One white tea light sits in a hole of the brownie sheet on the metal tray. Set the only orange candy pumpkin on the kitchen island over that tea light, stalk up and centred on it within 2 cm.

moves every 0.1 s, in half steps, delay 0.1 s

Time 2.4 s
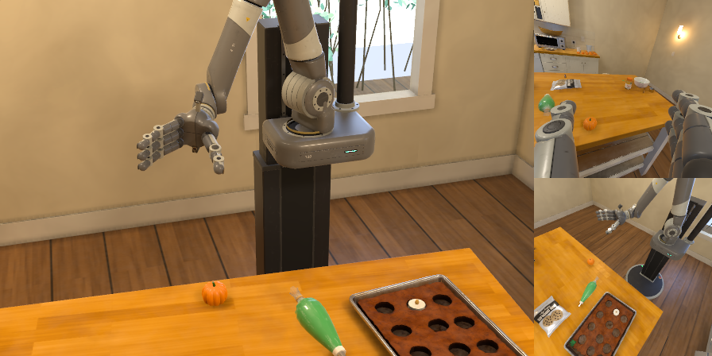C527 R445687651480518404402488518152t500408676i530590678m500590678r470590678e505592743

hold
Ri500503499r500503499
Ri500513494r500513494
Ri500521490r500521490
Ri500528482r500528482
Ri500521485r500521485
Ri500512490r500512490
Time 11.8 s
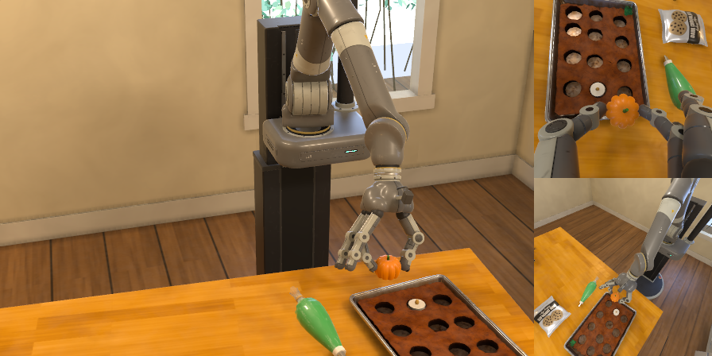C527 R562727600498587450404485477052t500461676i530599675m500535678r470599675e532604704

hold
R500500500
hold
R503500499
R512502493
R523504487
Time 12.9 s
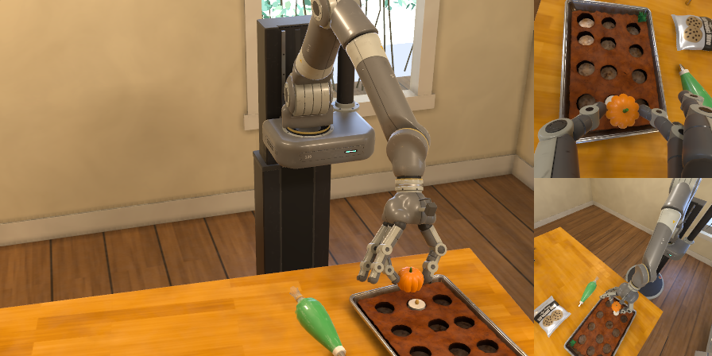C527 R574732593499586450404486478052t500461676i530599675m500535678r470599675e539610696

R517526489
R506522494
R503516499
R502514501
R499514502
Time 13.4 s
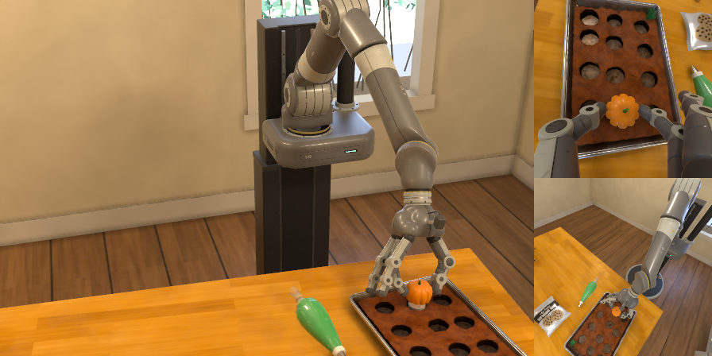C527 R577737592499586449404486478052t500461676i530599675m500535678r470599675e542614693

R498514499
R500512500
R500510500
R500508500
R500508500
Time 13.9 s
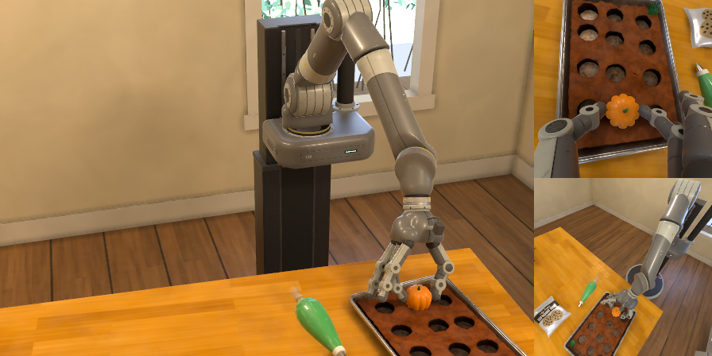C527 R576741591499586449404486478052t500461676i530599675m500535678r470599675e543615692

R500506500
hold
R499502502
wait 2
R500500500t500506499m500490498
R500498500t500502500m500497500
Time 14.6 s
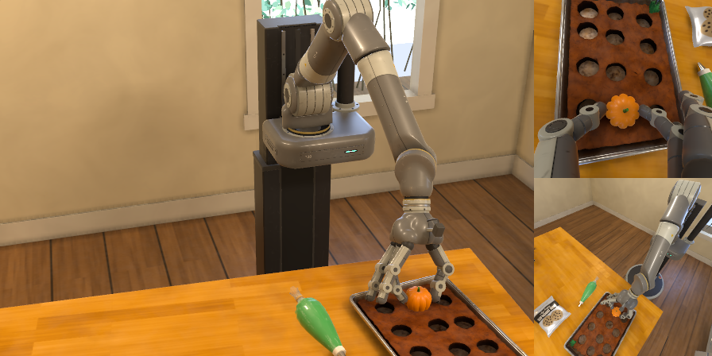C527 R577741591499586449404486478052t500461676i530599675m500535678r470599675e544615692

Rt500499500m500501500
R500496500t500498500m500502500
R500490500t500496500m500503500
R500484500t500495500m500504500
R499472502t500488500i500513492m500512500r500513492
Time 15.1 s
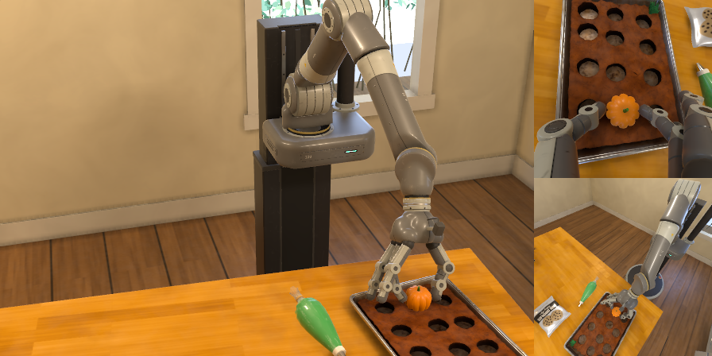C527 R576740591499586449404486478057t500458676i530599675m500538678r470599675e543614692

R498458503t500481500i500516490m500520500r500515490
R495436511t500475500i500516490m500525500r500516490
R492418523t500481500i500514489r500515489
R490412537i500511491r500512491
R486418546i500508493
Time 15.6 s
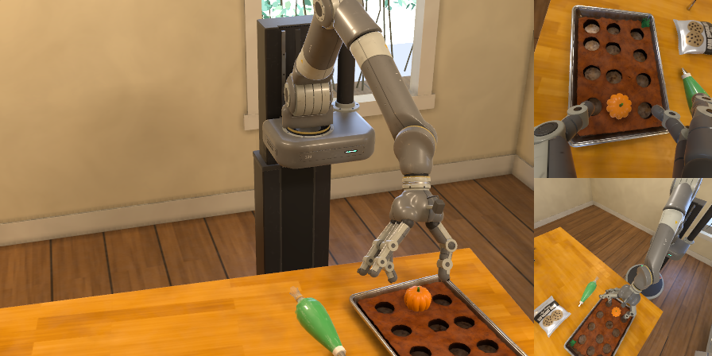C527 R575723595499586449404486478107t500434676i530617663m500564678r470618663e536605703

R486432550r500504496
R484446549r500502498
R487464537i500501499
R493480524i500501499
R495492511r500504496
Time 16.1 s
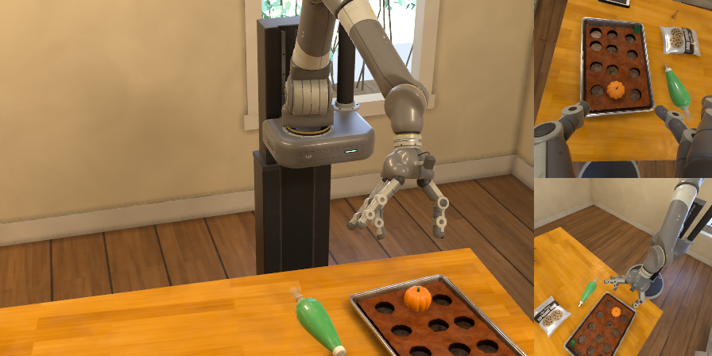C527 R572708607499586449404486478111t500432676i530624657m500566678r470622660e531597717

hold
hold
Rr500503497
hold
hold
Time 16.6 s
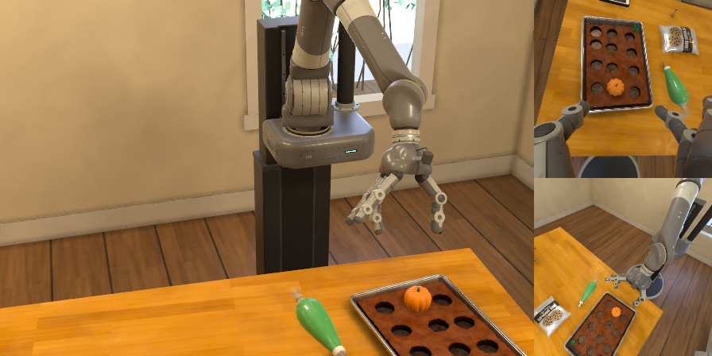C527 R571708608499586449404486478111t500431676i530624657m500566678r470621660e531597717

hold
Rr500503497
hold
hold
Rr500503497
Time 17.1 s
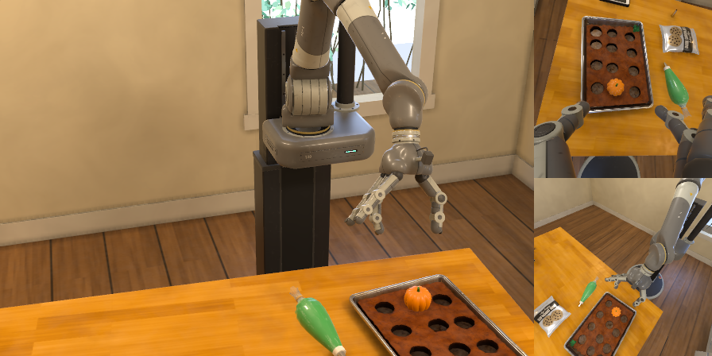C527 R571708608499586449404486478111t500431676i530624657m500566678r470620661e531597717

hold
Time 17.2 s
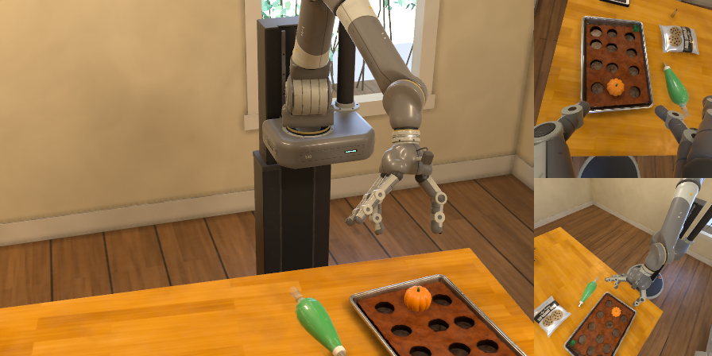C527 R571708608499586449404486478111t500431676i530624657m500566678r470620661e531597717

hold
Rr500503497
hold
Rr500503497
Rr500507494
done
